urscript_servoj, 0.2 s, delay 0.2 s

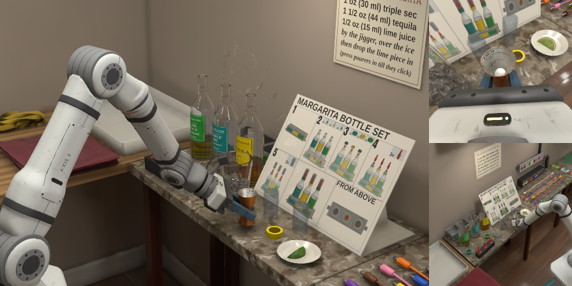R joints -28 32 116 -107 37 -38, 647 172 44, 78 -23 -58, -29 -96 0, 30. Torso joints 398. Base. Camera 23 -1228 865, 33 86 -38, 93 -36 0
servoj([-0.4969, 0.5539, 2.0321, -1.8752, 0.6516, -0.6661])
rq_move(184)
set_torso([0.398])
set_base([0.000, 0.000, 0.0000])

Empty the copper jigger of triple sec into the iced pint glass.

servoj([-0.4974, 0.5872, 2.0336, -1.9184, 0.6642, -0.6113])
rq_move(188)
